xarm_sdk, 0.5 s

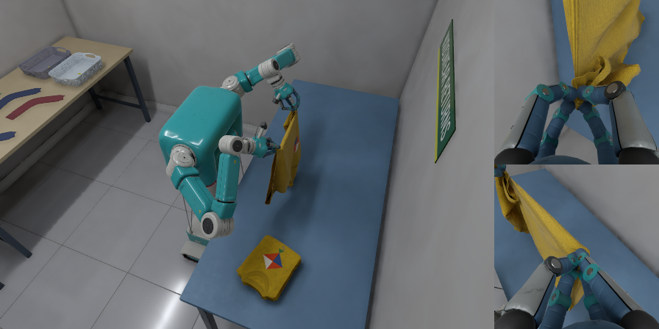R 401 -124 485, 55 67 -50, 40 -74 -54, 0, tips 0 -2 124, 6 0 128, 0 10 129, -5 0 128. L 396 155 464, 58 0 -82, -59 -70 -42, 5, tips 0 10 119, 6 0 119, 0 -9 119, -7 0 119. Base. Camera 658 -967 1383, -27 60 -75, 93 37 -4
right.set_servo_cartesian([401.4, -124.5, 484.8, -133.0, -42.4, -7.1])
right.set_gripper_position(0)
right.move_thumb(0.0, -1.9, 123.5)
right.move_index(5.8, 0.0, 127.7)
right.move_middle(0.0, 10.0, 129.0)
right.move_ring(-5.5, 0.0, 127.6)
left.set_servo_cartesian([396.3, 154.6, 464.2, -153.1, -23.5, -51.6])
left.set_gripper_position(33)
left.move_thumb(0.0, 9.6, 118.9)
left.move_index(6.4, 0.0, 118.6)
left.move_middle(0.0, -8.7, 118.7)
left.move_ring(-7.3, 0.0, 119.1)
base.move(0.0, 0.0, 0.0)

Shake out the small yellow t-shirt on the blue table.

right.set_servo_cartesian([387.2, -124.4, 484.7, -136.1, -41.4, -2.3])
right.move_thumb(0.0, 27.9, 96.6)
right.move_index(-45.3, 0.0, 76.2)
right.move_middle(0.0, -45.7, 75.8)
right.move_ring(45.3, 0.0, 75.8)
left.set_servo_cartesian([382.6, 154.7, 464.7, -155.2, -21.6, -50.8])
left.set_gripper_position(0)
left.move_thumb(0.0, -11.0, 103.1)
left.move_index(-22.2, 0.0, 91.7)
left.move_middle(0.0, 21.2, 92.4)
left.move_ring(22.8, 0.0, 90.4)
base.move(0.1, 0.0, 0.0)
